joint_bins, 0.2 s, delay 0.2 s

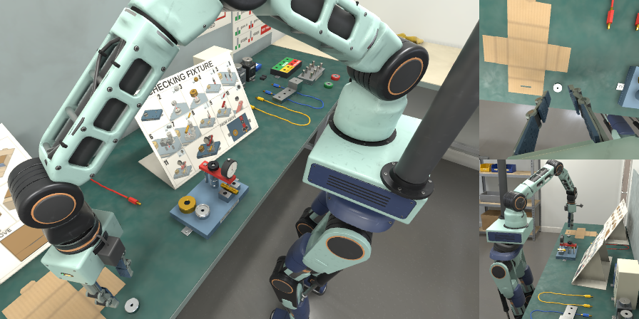R joints -51 57 16 76 -19 50 52, 326 520 99, 0 -1 -100, 34 -94 1, 45. Torso joints 437. Base. Camera 14 589 636, 37 -63 -68, -86 -51 1

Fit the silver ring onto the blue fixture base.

128 130 128 127 128 127 128 83 128 128 128 128
